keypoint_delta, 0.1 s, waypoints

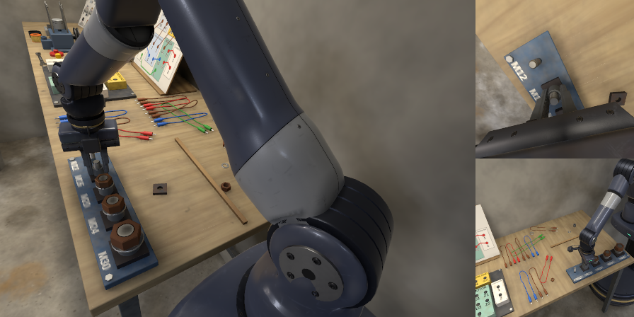R -280 442 493, -1 100 1, 91 0 42, 23. Base. Camera 483, 9 59 80, 99 -15 0

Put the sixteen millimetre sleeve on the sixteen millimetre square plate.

R500501500492500496508500504 B499501500
